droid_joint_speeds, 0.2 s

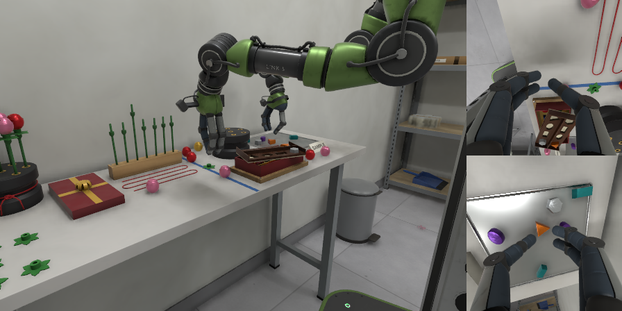R joints 6 17 68 8 -113 14, 538 -256 69, 19 -3 -98, 93 -32 19, 25, tips 0 -22 145, 12 21 147, -12 21 147. L joints 7 -4 101 23 -67 141, 492 235 122, -4 2 -100, 88 -48 -4, 11, tips 0 15 145, 12 -13 146, -12 -14 147. Torso joints 777. Base. Camera 63 819 334, 50 -81 -31, -85 -52 -1

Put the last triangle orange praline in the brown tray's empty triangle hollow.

[0.02, 0.38, -0.76, 0.01, 0.00, -0.04, 0.80, 0.000, 0.000, 0.000, 0.000, 0.000, 0.000, 0.000, 0.000, 0.000, 0.00, -0.02, 0.02, 0.00, 0.00, 0.00, 0.91, 0.000, 0.000, 0.000, 0.000, 0.000, 0.000, 0.000, 0.000, 0.000, 0.000, 0.000, 0.000, 0.00]
